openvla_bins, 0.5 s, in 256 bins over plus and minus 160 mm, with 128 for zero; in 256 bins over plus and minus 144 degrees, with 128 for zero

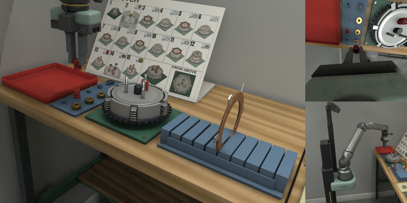R -188 -107 749, -7 90 43, 93 22 -31, 19. Camera 372, 7 -90 -43

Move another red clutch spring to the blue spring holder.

91 178 163 127 136 132 0
